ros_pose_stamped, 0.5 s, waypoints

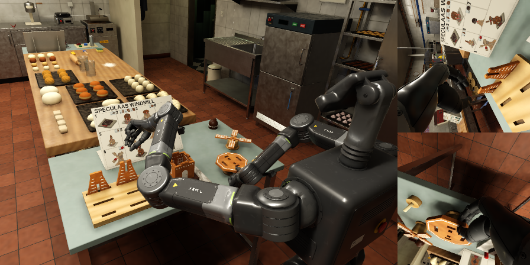R 491 -76 54, 92 -37 -9, -9 3 -100, 5, tips 15 35 124, 23 56 125, 6 55 126, -10 40 64, -21 39 57. L 638 363 236, 0 68 -73, -100 -1 -1, 23, tips 15 -28 124, 23 -66 126, 7 -66 126, -10 -40 66, -21 -39 59. Base. Camera -277 630 812, 74 -47 -48, -52 -86 4
right_pose: {position: {x: 0.4906, y: -0.0762, z: 0.0539}, orientation: {x: -0.415, y: 0.612, z: -0.558, w: 0.376}}
right_gripper: {position: 0.0051}
right_thumb: {thumb_x: 0.0150, thumb_y: 0.0355, thumb_z: 0.1244}
right_index: {index_x: 0.0233, index_y: 0.0557, index_z: 0.1254}
right_middle: {middle_x: 0.0062, middle_y: 0.0554, middle_z: 0.1256}
right_ring: {ring_x: -0.0098, ring_y: 0.0400, ring_z: 0.0637}
right_little: {little_x: -0.0210, little_y: 0.0390, little_z: 0.0574}
left_pose: {position: {x: 0.6377, y: 0.3631, z: 0.2365}, orientation: {x: -0.662, y: 0.653, z: 0.259, w: 0.261}}
left_gripper: {position: 0.0225}
left_thumb: {thumb_x: 0.0148, thumb_y: -0.0282, thumb_z: 0.1242}
left_index: {index_x: 0.0234, index_y: -0.0659, index_z: 0.1256}
left_middle: {middle_x: 0.0067, middle_y: -0.0656, middle_z: 0.1257}
left_ring: {ring_x: -0.0100, ring_y: -0.0400, ring_z: 0.0660}
left_little: {little_x: -0.0212, little_y: -0.0386, little_z: 0.0595}
base: {forward: 0.0000, left: 0.0000, turn_left: 0.000}

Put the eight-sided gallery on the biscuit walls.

right_pose: {position: {x: 0.4995, y: -0.0742, z: 0.0977}, orientation: {x: -0.441, y: 0.588, z: -0.538, w: 0.413}}
right_gripper: {position: 0.0000}
right_thumb: {thumb_x: 0.0170, thumb_y: 0.0539, thumb_z: 0.1180}
right_index: {index_x: 0.0221, index_y: 0.0484, index_z: 0.1227}
right_middle: {middle_x: 0.0054, middle_y: 0.0458, middle_z: 0.1215}
right_ring: {ring_x: -0.0097, ring_y: 0.0399, ring_z: 0.0590}
right_little: {little_x: -0.0206, little_y: 0.0390, little_z: 0.0534}
left_pose: {position: {x: 0.6378, y: 0.3632, z: 0.2364}, orientation: {x: -0.662, y: 0.653, z: 0.259, w: 0.261}}
left_gripper: {position: 0.0227}
left_thumb: {thumb_x: 0.0148, thumb_y: -0.0275, thumb_z: 0.1242}
left_index: {index_x: 0.0234, index_y: -0.0657, index_z: 0.1256}
left_ring: {ring_x: -0.0101, ring_y: -0.0399, ring_z: 0.0660}
left_little: {little_x: -0.0209, little_y: -0.0387, little_z: 0.0596}
base: {forward: 0.0000, left: 0.0001, turn_left: 0.000}
